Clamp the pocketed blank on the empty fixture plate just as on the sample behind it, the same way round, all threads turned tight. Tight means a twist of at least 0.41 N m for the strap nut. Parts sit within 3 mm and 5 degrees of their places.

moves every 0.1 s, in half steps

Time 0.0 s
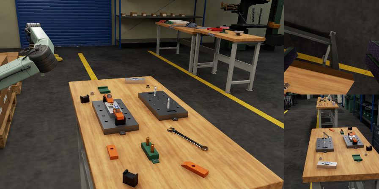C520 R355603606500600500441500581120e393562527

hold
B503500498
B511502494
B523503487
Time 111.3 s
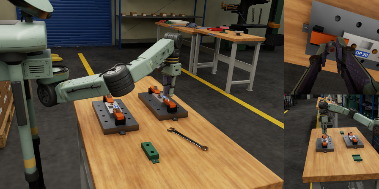C520 R534603543500600500444500583016e479569477

hold
R499500502500500500500
hold
R499504502
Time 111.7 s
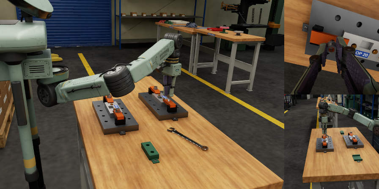C520 R534603543500600500444500583016e479569477

R499508502
R499512502
R500512500
R500512500
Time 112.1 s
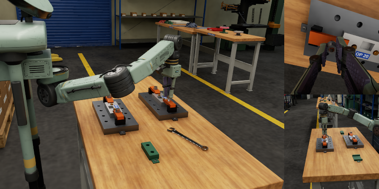C520 R534605543500600500444500583016e479570477

R500512500
R500512500
R500508500
hold
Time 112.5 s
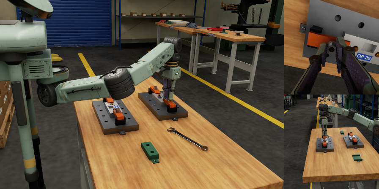C520 R534607543500600500444500583016e480571476

hold
R500502500500546500500
R500502500500594500500
R500502500500616500500
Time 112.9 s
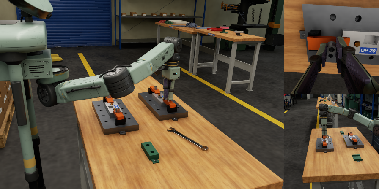C520 R534607543500600500473500596016e479570476

R500502500500616500500
R500502500500618500500
R500502500501616498500
R500502500501616498500e485468499
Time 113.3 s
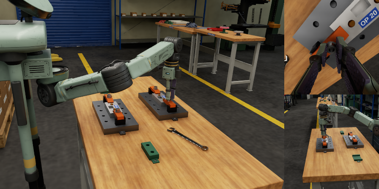C520 R534607543500600500555500584016e477565476

R500502500500616500500
R500502500500616500500e494488500
R500502500501618498500e496498499
R500502500500616500500
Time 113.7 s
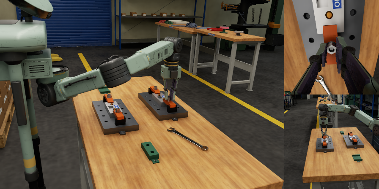C520 R534607543500600500597500525016e475561477

R500502500500616500500e499502497
R500502500501616498500
R500502500501618498500e501508496
R500502500500618500500
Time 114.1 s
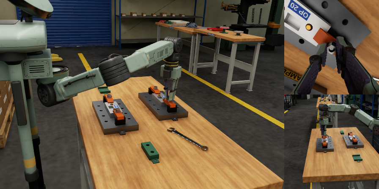C520 R534607543500600500583500444016e475560477

R500502500500618500500e503506499
R500502500500616500500e500504496
R500502500500618500500e501502498
R500502500500618500500e501506498
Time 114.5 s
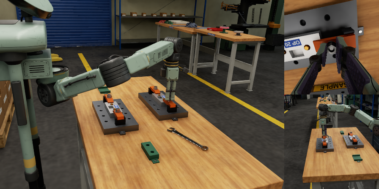C520 R534607543500600500513500401016e475561477

R500502500500620500500
R500502500500618500500e499502497
R500502500501616498500e500502496
R500502500501616498500e500504496
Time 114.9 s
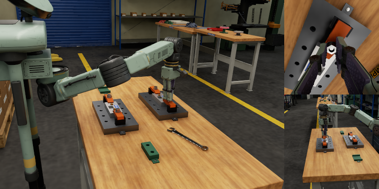C520 R534607543500600500433500426016e475561477

R500502500500616500500e499504497
R500502500502616501500
R500502500500610500500
R500502500500576500500
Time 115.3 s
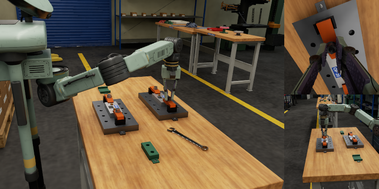C520 R534607543500600500401500510016e474558477

R500502500500528500515
R500502500500464500500
R500502500500410500500
R500500500500384500500e516536493
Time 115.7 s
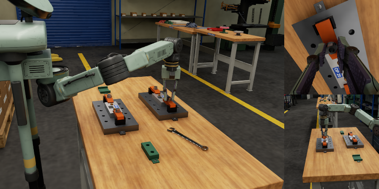C520 R534608543500600500400500494027e475560477

R500500500500380500500
R500500500500380500500
R500500500500382500500
R502498501500380500500
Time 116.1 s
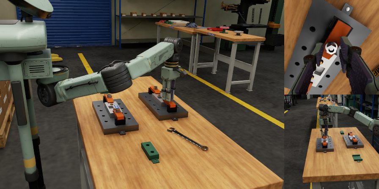C520 R534608543500600500441500419031e477566476

R500500500498384499500
R499500502498380499500
R499502502500380500500e502506501
R500500500500382500500
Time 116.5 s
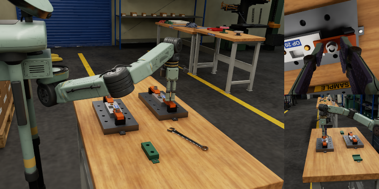C520 R534608543500600500523500403031e479570476

R500500500500382500500
R500500500500382500500e500496500
R500500500500382500500e496488499
R498498499500380500500
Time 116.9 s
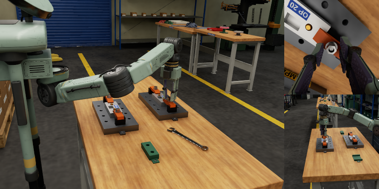C520 R534608543500600500589500454031e479570476

R500500500500382500500e500502500
R500502500498380499500e499496502
R498500499498380499500
R498500499500380500500e498496499
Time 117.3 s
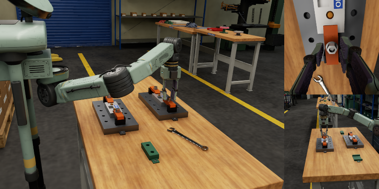C520 R534608543501600500593500537031e479570476

R500502500499380502500e497492501
R501500498500382500500
R500498500500380500500e502502501
R500500500500382500500e498494499
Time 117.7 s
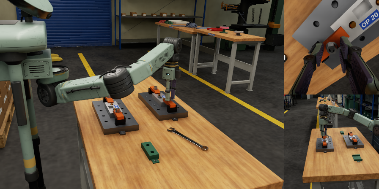C520 R534608543500600500532500595031e479570476

R500500500498388499469
R501500498498424499500
hold
R500500500500534500500
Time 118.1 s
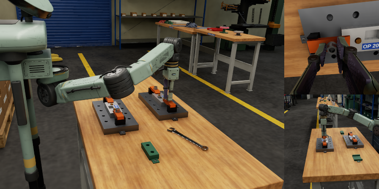C520 R534608543500600500477500597020e479571476

R500500500500590500500
R500500500500616500500
R500500500500618500500
R500500500500618500500
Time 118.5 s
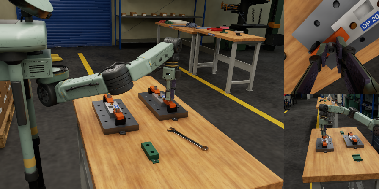C520 R534608543500600500548500588016e478567476

R500500500501618498500
R500500500501618498500e484466502
R500500500500620500500
R500500500500618500500e497494501
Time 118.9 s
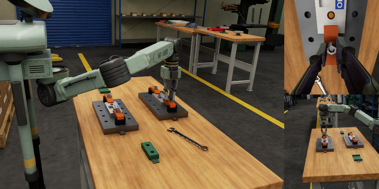C520 R534608543500600500598500520016e475560477

R500500500500620500500
R500500500500618500500e501508496
R500500500501620498500
R498500499500620500500e500506496
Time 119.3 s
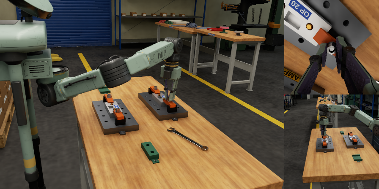C520 R534608543500600500579500439016e475561477

R498500499500618500500e501504498
R498500499500620500500
R498500499500618500500e500500500
R498500499500620500500
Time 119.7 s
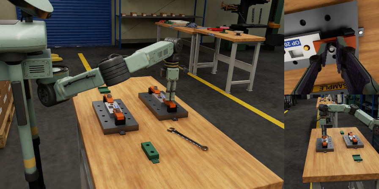C520 R534608543500600500504500400016e475560477

R498500499500618500500e501508496
R498500499500618500500
R498500499500620500500e501506498
R498500499500618500500e501506498
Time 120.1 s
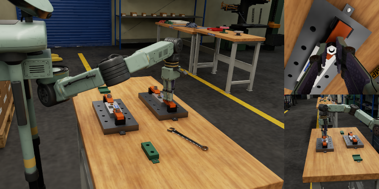C520 R534608543500600500435500424016e475560477

R498500499500620500500
R498500499501620498500e501500498
R498500499501610498500
R500500500502574501500
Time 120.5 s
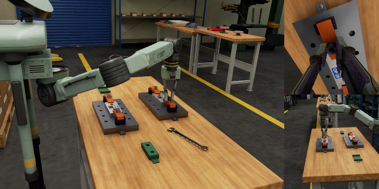C520 R534608543500600499400500500016e475560477

R500500500502538501500
R500500500500514500500
hold
hold
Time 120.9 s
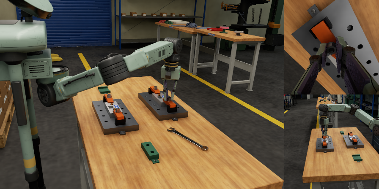C520 R534608543500600500403500526016e474559477

R500500500500452500515e508520497
R500500500500404500500
R499500502500382500500
R499500502500380500500
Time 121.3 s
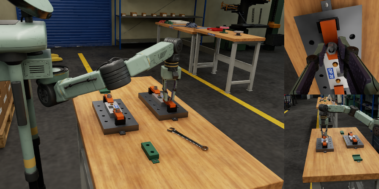C520 R534608543500600500404500473028e476564476

R500500500500378500500
R502500501500382500500
R500500500498382499500
R500500500498380499500
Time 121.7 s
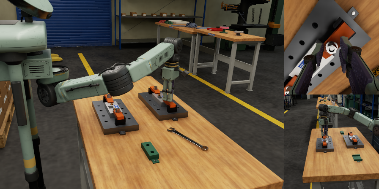C520 R534608543500600500449500414031e478569476

R500500500500380500500e502502501
R502500501500382500500
R500500500500380500500
R499500502500382500500e500498500
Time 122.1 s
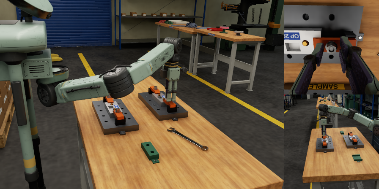C520 R534608543500600500543500410031e479571476

R499502502498382499500
R498500499498380499500
R500500500499382502500e498500499
R500500500499382502500e496490500
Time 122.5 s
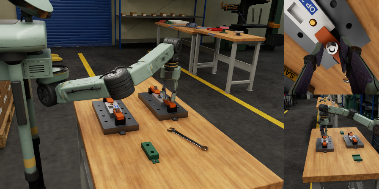C520 R534608543500600500597500474031e479571476

R498498499500382500500
R500500500500380500500e499502497
R501502498500382500500e495494496
R500500500500378500500
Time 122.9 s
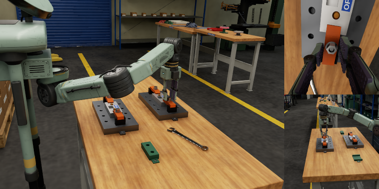C520 R534608543500600500589500547031e479570476

R500500500500380500500e498496499
R500500500500384500500e497492501
R499500497498380499500
R500500500498388499469
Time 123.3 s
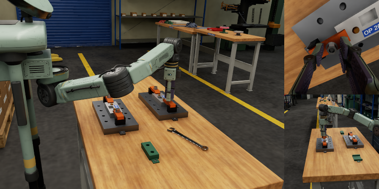C520 R534608543500600500510500599031e479570476

R502500501500424500500e504506501
R500500500500470500500e496484500
R500498500500536500500e487466499
R498500499500588500500
